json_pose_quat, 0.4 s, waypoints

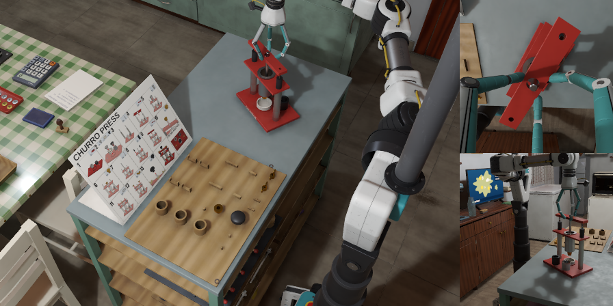R 552 -494 272, 1 5 -100, -50 -86 -5, 41, tips 0 -27 200, 23 15 198, -20 15 198. Base. Camera -22 767 1461, 31 -54 -78, -87 -50 0
{"arm": {"position": [0.552, -0.494, 0.272], "rotation": [0.027, -0.965, 0.260, 0.000], "gripper": 0.041, "thumb": [0.000, -0.027, 0.200], "index": [0.023, 0.015, 0.198], "middle": [-0.020, 0.015, 0.198]}, "base": [0.000, 0.000, 0.000]}

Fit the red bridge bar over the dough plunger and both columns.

{"arm": {"position": [0.552, -0.494, 0.266], "rotation": [0.021, -0.966, 0.260, 0.000], "gripper": 0.025, "thumb": [0.000, 0.002, 0.190], "index": [0.023, -0.003, 0.195], "middle": [-0.018, -0.007, 0.194]}}
